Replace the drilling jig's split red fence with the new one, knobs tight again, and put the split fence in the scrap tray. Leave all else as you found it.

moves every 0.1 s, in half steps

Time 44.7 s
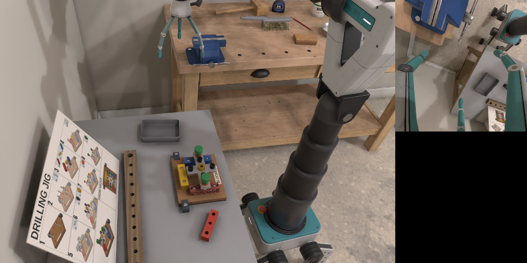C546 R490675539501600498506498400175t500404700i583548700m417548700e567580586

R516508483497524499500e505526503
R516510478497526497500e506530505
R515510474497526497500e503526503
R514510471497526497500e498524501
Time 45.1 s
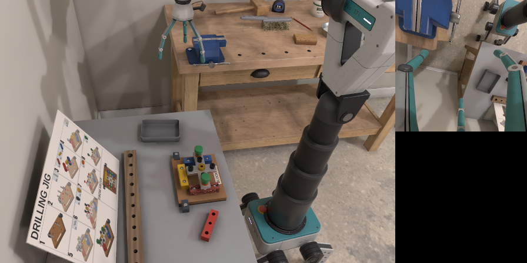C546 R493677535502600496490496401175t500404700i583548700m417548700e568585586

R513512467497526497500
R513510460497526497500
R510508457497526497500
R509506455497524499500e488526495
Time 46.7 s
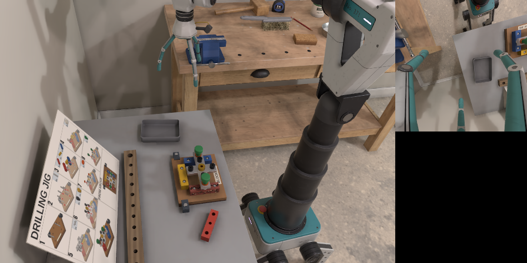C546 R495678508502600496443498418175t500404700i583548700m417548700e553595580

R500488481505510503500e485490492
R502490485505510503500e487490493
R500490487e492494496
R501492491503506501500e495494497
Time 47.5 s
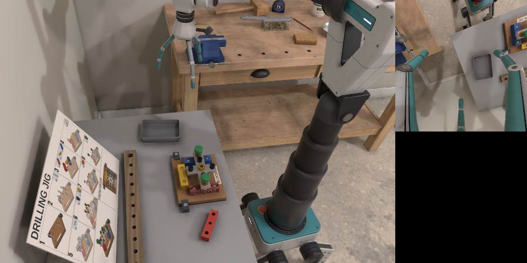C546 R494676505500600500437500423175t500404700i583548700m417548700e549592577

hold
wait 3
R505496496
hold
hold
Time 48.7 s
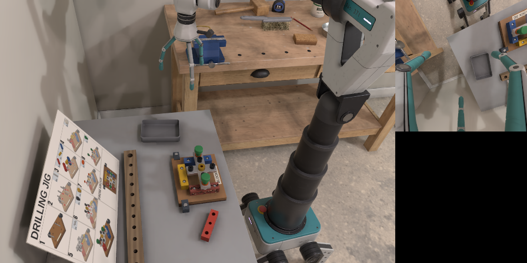C546 R496676500500600500429500430162t500412700i576544700m424544700e546593576

R527514389500562500500t500511500i491495500m509495500
R531524375500570500500t500511500i491495500m510495500
R533534369500574500500t500511500i491494500m509494500e423534427
R533540369500576500500t500511500i491494500m509494500
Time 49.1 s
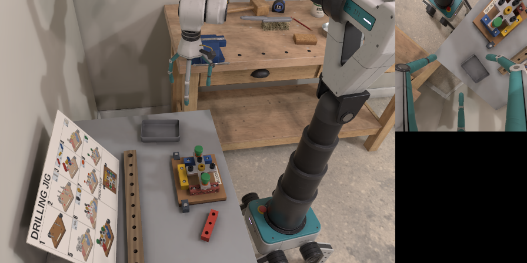C546 R500679482500600500409501458137t500425700i565538700m435538700e532599564

R533546370498576501500t500511500i491494500m509494500
R533550375498576501500t500511500i490495500m510495500
R530554382499576503500t500511500i490495500m510495500
R530556388501574502500t500511500i490495500m510495500e457556409
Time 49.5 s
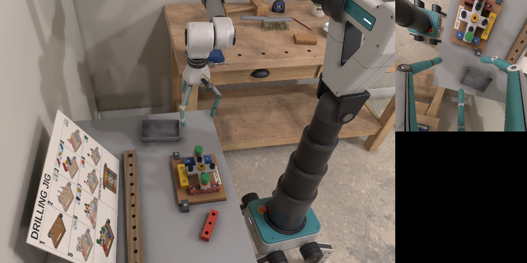C546 R506689457500600500400500509106t500442700i552530700m448530700e520608546

R527552404500572500500t500511500i490494500m510494500e471554419
R521544420498564501500t500512500i490494500m510494500e482548436
R515532445498550501500t500512500i490494500m510494500
R510520465499534503500t500512500i490494500m510494500
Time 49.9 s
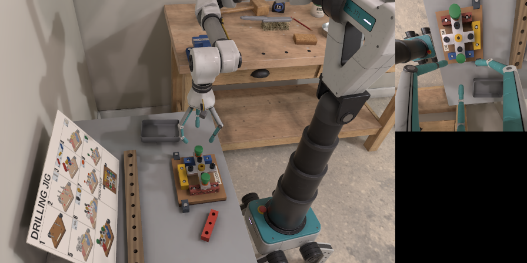C546 R509698442501600500412500547076t500457700i539523700m461523700e515617532

R505508484t500512500i490494500m510494500
R505502494500508500500t500512500i489494500m511494500
Rt500506500i490494500m510494500
Rt500505500i495497500m505497500
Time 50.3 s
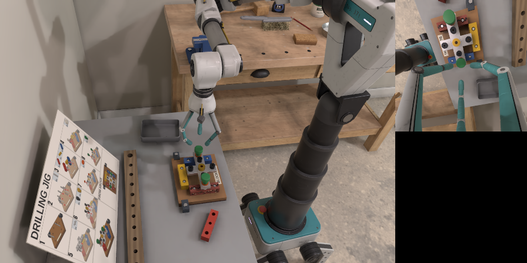C546 R510699440500600500416500555046t500472700i526515700m474515700e515619531

Rt500503499i497498499m503498499
R503498497501504502500t500501500
R502502487499526503500i499499500m501499500
R504510478499550503500
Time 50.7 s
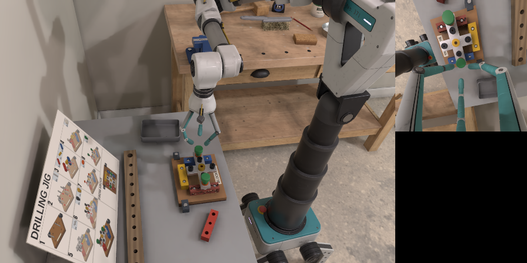C546 R510700440500600500419500559040t500473700i523513699m477513699e515620530

R502524479500554500500
R504538484500542500500t500501500
R502538493
R503532497t500503500i497499500m503499500
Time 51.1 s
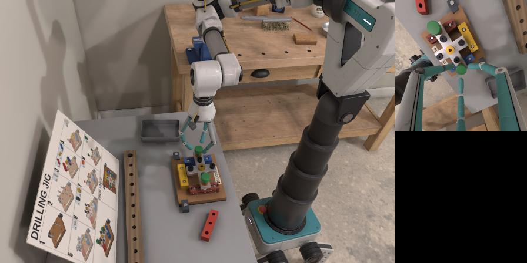C546 R510705437500600500438500578040t500474700i523513700m477513700e517625527

R502516499501502502500t500506500i495498500m505498500
Ri495498500m505498500
R501500497t500506500i496497500m504497500
Rt500501500i500499500m500499500e499494503
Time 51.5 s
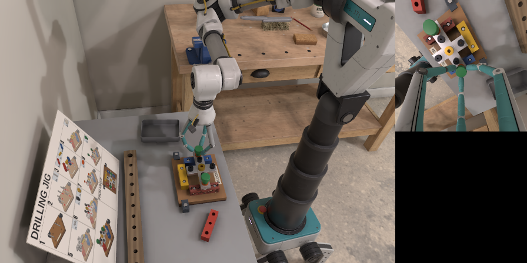C546 R510708437499600500438499579028t500480700i518511700m482511700e517627527

Rt500509497i490494496m510494496
Rt500518493i478487491m522487491
Rt500521492i475486489m526485489
R502498499500492500500t500516495i480488493m521487492
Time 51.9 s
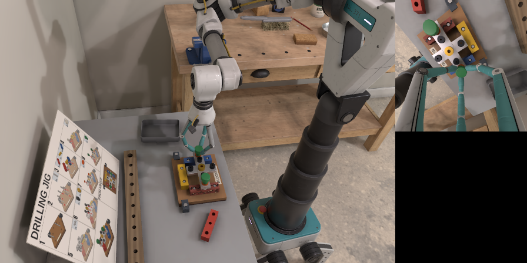C546 R510708437499600500438499579023t500483699i516509698m484510699e517626527

R502496499500450500500t500516495i480488492m522487492
R502496499500404500500e489470505
R504498499500370500500
R502498499500358500500
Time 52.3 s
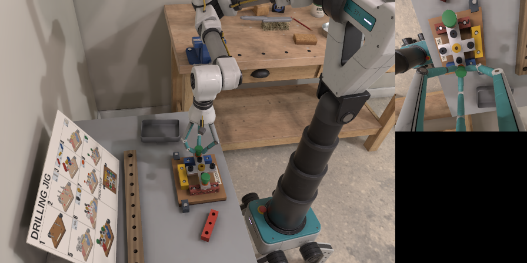C546 R510708437499600500409499542023t500483699i515510698m483509699e515622527

R502496499500356500500i482488493m522489492e484458501
R502496499500356500500
R502498499500354500500
R501498497500354500500i481487492m523489491e484456496
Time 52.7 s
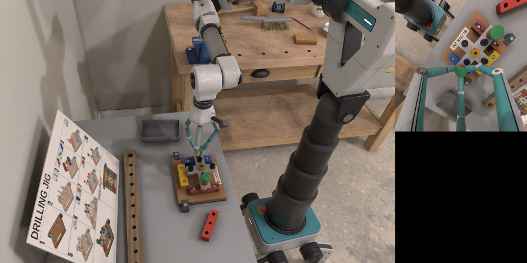C546 R510708437500600499411499455023t500483699i515509699m484509699e512616526

R501498497500354500500t500518494i478486491m525487490
R501496497500356500500t500516494i481487492m523489491
R501496497500356500500t500518494i478487491m525488490
R501496497500354500500t500521492i475485489m527486488e488462489
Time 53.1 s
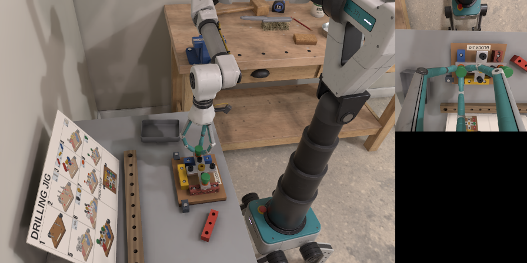C546 R510708437500600499479499402023t500482699i515509699m484509699e510609525

R501496497502354499500t500523492i473484488m530485487
R503496497502354499500t500519493i477486490m526487489
R503496495500356500500t500521492i474484488m528485487e490462486
R503496497500354500500t500519493i477486490m525487489
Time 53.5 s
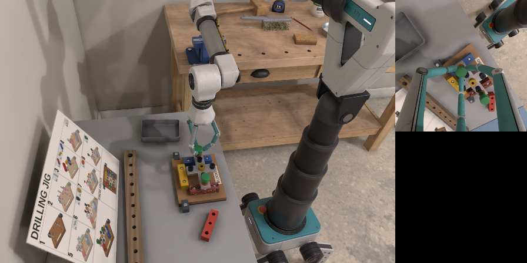C546 R510708437501600500564500423023t500483698i516509698m485509699e507602522

R503496497500354500500t500522492i473484488m529485487
R503496497500354500500t500524491i470483486m531483486e491462486
R503496497500356500500t500517495i478488492m523488491
R503496497500356500500t500519494i476486490m525486490
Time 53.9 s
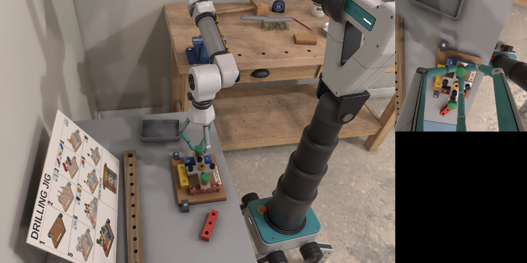C546 R510708437501600501600499502023t500483698i516509699m485510699e506595519

R505496496500354500500t500517495i477487491m523487491e494464487
R503498497500354500500t500516495i479488492m521488492
R504496499500354500500i478488491m522488491e495458483
R504496499500364500500t500513496i482490493m518490493
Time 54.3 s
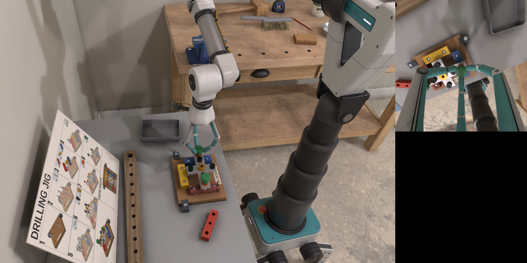C546 R510708437500600501561499579023t500483699i516509699m484510699e504589515

R504498499500406500500t500505499i494496498m506497498
R504498499500464500500t500499500i501500500m500501500
R504498499500538500500t500499500i501500500m499501500
R504498499500596500500t500498500i501500500m499501500
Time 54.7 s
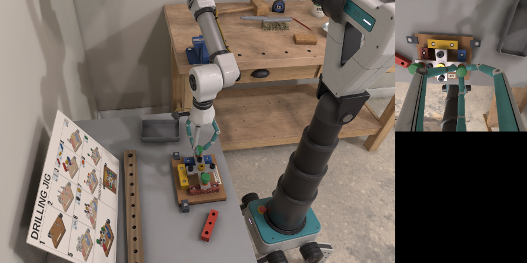C546 R510708437500600501533499594027t500481699i518510699m483511699e504587513

R502498499500632500500t500498500i501501500m498500500
R502498499501642502500t500497500i501502500m497501500e506534527
R502498499501644502500
R502498499500646500500t500498500i501501500
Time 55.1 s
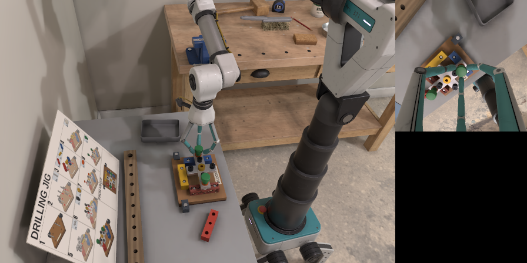C546 R510708437500600501592500539032t500478699i520511699m481512699e505593517

R502498499500646500500t500498500i501501500m499501500e509532522
R502498499500646500500i501501500m498500500
R501498497500644500500i501501500
R501500497500644500500t500499500
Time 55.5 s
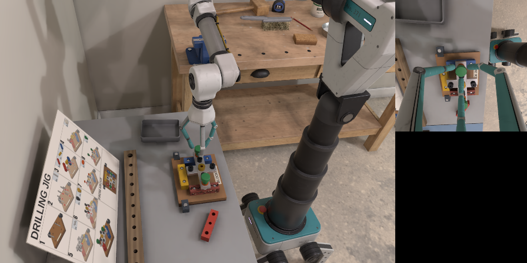C546 R510707437501600500587499452036t500476699i521512699m479512699e507599521

R502498499500644500500e510532520
R503498501502646499500
R504498499500646500500
R504498499500646500500
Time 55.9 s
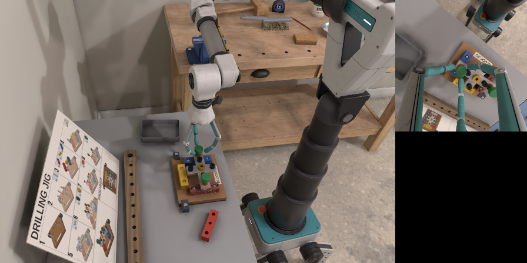C546 R510708437501600500517500401036t500475699i521512699m478512699e509606523

R504498499500644500500e513532515
R502498499500644500500
R501498497500646500500
R501500497500646500500
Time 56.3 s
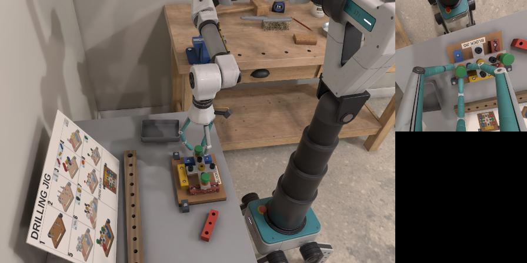C546 R510708437500600499433500425036t500475699i521512699m478512699e511612526

R502498499500646500500e516536510
R502498499500644500500
R504498499500644500500
R504498499500642500500t500502500i498499500m502499500e517536507
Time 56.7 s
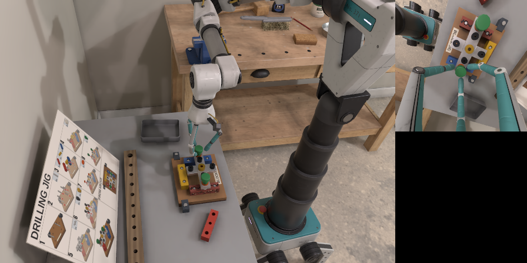C546 R510708437500600499400500506036t500475699i521512699m478512699e514619527

R504498499500632500500t500504500i496498500m504498500
R501498497501614502500
R503498497502584499500t500504500i496498500m504498500
R503498497500548500500t500504500i497498500m503498500
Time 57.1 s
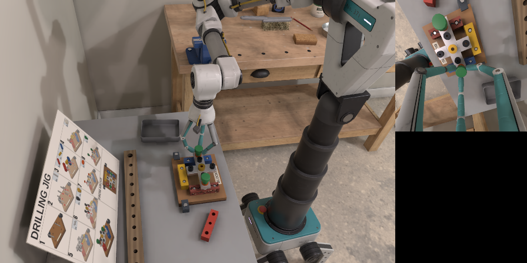C546 R510708437500600500429500570028t500480699i518510699m482510699e516625527

R501498497500480500500t500500501i500499500m500500501e497490503
R502498499501416502500t500510497i486492495m514491495
R502498499501372502500t500521491i472484487m528483487e483460499
R504498499500358500500t500526489i467480483m534482483
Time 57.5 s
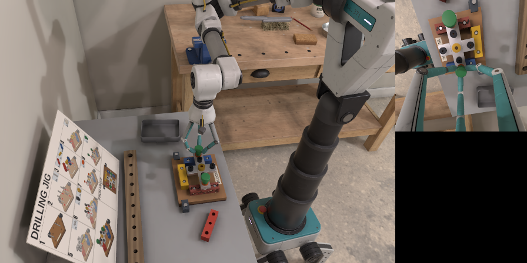C546 R510708437499600500409499542023t500482698i515509699m483508699e515622527

R502496499500356500500t500523491i470482486m532485486
R502496499500356500500t500523491i469480485m534484485e485458498
R501496497500354500500t500524491i468479484m535483484
R501496497500354500500
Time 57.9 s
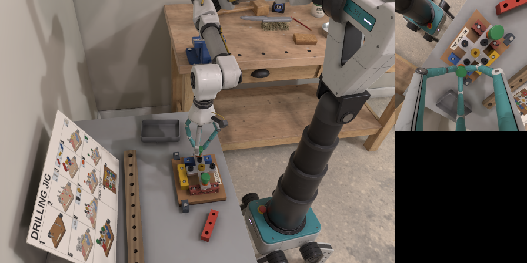C546 R510708437500600499411499455022t500483698i515509698m484508699e512615526

R501496497500354500500m535484484e486458494
R501496497500356500500
R501496497500356500500
R501496497500356500500
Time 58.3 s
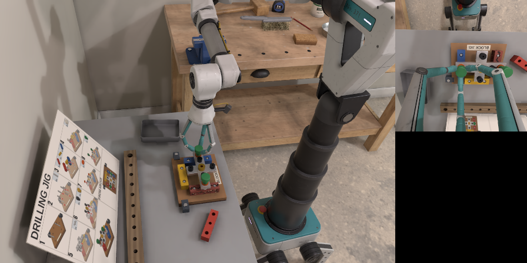C546 R510708437500600499479499402022t500483698i515509698m484508699e510608525

R501496497500354500500e488460487
R503496497500354500500
R503496495501354502500
R503496497501354502500
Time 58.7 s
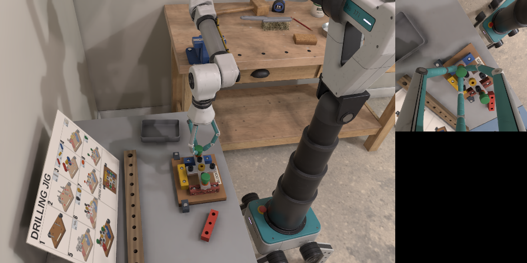C546 R510708437501600500563499423022t500483698i515509698m484508699e508602522

R503496497500354500500e490462482
R503496497502354499500i468479484m535485484
R503496497500356500500
R503496497501356502500e493462483
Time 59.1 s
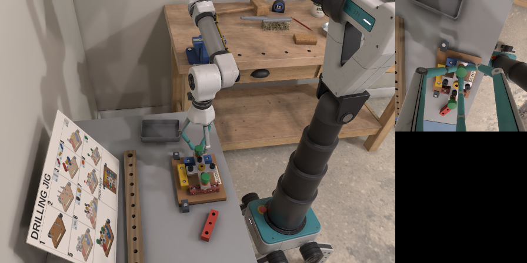C546 R510708437501600501600499502022t500483698i516508699m485509699e506595519

R504496499500356500500
R504496499500354500500
R504496499500354500500
R504496499498362501500t500523492i467481484m533484485e496462487
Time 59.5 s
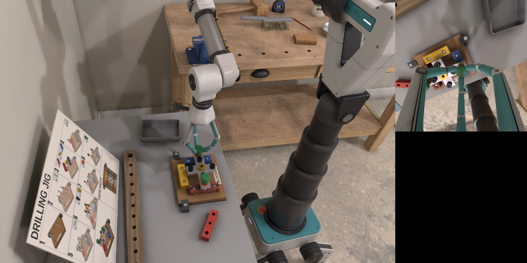C546 R510707437500600501561499579022t500483698i516508699m485509699e505589515

R504496499500404500500
R502496499500452500500
hold
hold
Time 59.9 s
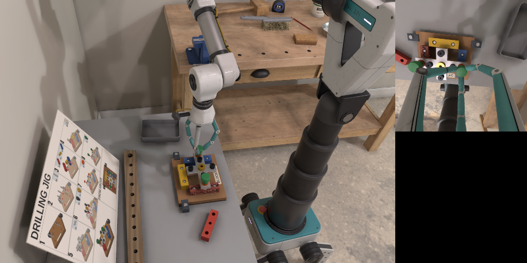C546 R510707437500600501523499597022t500483698i516508699m485509699e504585513

hold
R502496499501502502500t500517494i475486489m524488490
R504496499501512502500t500506498i491495497m509496497
R504496499500554500500t500499500i501500500m499500500
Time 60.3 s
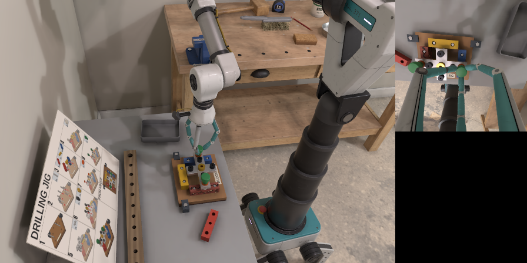C546 R510707437499600501528499596024t500482698i517508699m485510699e504585513

R502496499500600500500t500499500i501501500m499501500
R502498499500632500500t500498500i500501500m498500500
R502498499500642500500t500498500i500502500m498500500
R502498499500644500500t500498500i501502500m498500500e507534523
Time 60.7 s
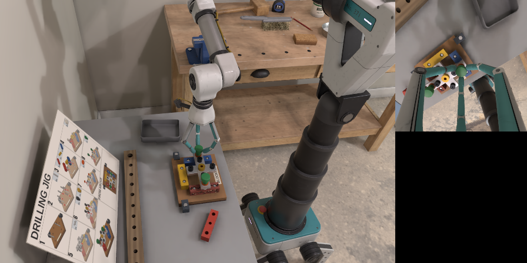C546 R510707437500600501588499548029t500479698i519510699m482510699e505591517

R502498499500644500500m498501500
R501498497501644502500i502501500m498501500
R503500497500646500500t500498501i502501500m498501500
R502498499500646500500m498501500e510536520
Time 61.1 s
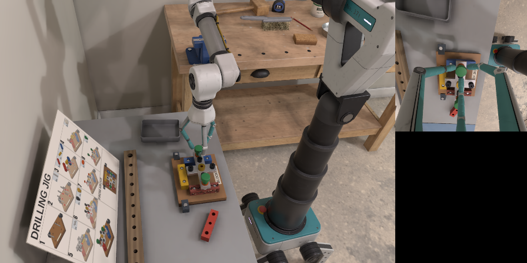C546 R510707437501600500592499462034t500477699i521511699m480512699e506598520

R502498499500646500500t500498501i501501500
R504498499500644500500t500498500
R504498499500644500500e512534517
R502498499500646500500t500499500
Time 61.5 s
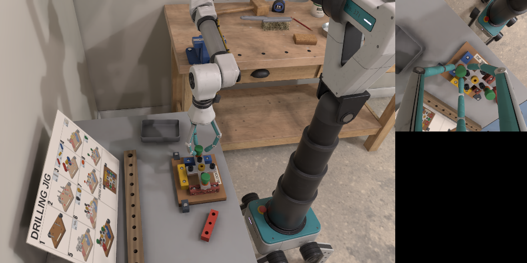C546 R510707437501600500528499404036t500475699i521512699m479512699e508604523

R501498497500646500500
R504498499500646500500e512534513
R504498499500644500500
R502498499500644500500
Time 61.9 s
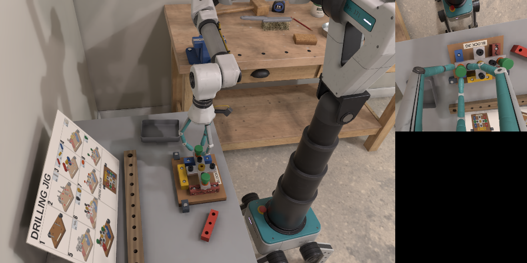C546 R510707437500600499442500418037t500475699i521512699m479512699e510610525

R502500499500646500500e515534514
R502498499500646500500
R501498497500646500500
R503498497500644500500e517538507
